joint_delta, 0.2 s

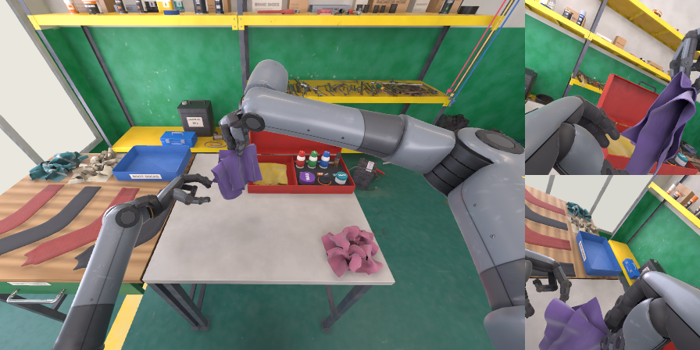R joints 84 42 -65 101 73 -65 35, 594 79 1142, 0 1 -100, 72 70 1, 1, tips 14 32 124, 24 48 124, 6 50 126, -14 43 57. L joints -4 21 4 121 70 -51 27, 551 176 1016, 18 -90 -40, -98 -12 -17, 40, tips 17 -18 124, 26 -75 125, 6 -75 125, -13 -40 66. Torso joints 699. Base. Head 0 42. Camera 134 0 1461, 74 0 -67, 0 -100 0

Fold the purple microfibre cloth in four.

R504503500505492491524499t508538483i498481490m500481488r500500499 L499492499501492501526501t500500500i500500500m500500500r500500500 B500500500 E499500
